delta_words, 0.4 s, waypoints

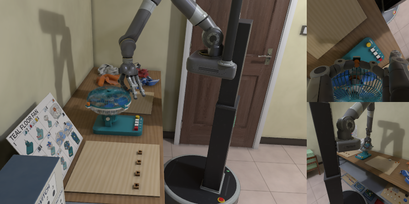R -115 612 1455, 4 100 -6, 72 -7 -69, 11, tips 0 -21 158, 30 101 174, 0 13 160, -30 95 176. Base. Camera 805, 2 42 91, 100 -6 0

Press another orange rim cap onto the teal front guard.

R down 9 close 11t500510495i500507496m500485492r500501500 B500500500
